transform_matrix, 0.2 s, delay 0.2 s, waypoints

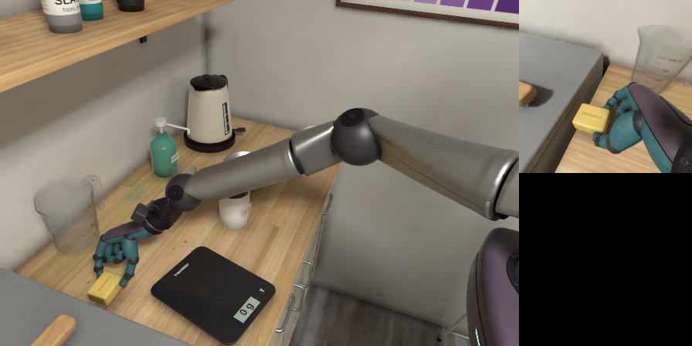R 771 28 41, -1 52 -86, 100 1 -1, 25, tips 15 19 124, 16 74 126, 6 44 68, -9 40 61, -21 40 55. Camera 325 434 681, 27 -78 -56, -93 -36 5
matrix: -0.005 1.000 -0.009 0.771 0.855 0.009 0.518 0.028 0.518 -0.005 -0.855 0.041; gripper: 0.025; thumb: 0.015 0.019 0.124; index: 0.016 0.074 0.126; middle: 0.006 0.044 0.068; ring: -0.009 0.040 0.061; little: -0.021 0.040 0.055

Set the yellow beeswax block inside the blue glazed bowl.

matrix: 0.165 0.986 -0.020 0.747 0.944 -0.152 0.293 -0.097 0.286 -0.067 -0.956 0.102; gripper: 0.010; thumb: 0.016 0.033 0.121; index: 0.017 0.058 0.122; middle: 0.006 0.044 0.064; ring: -0.010 0.040 0.058; little: -0.021 0.041 0.051
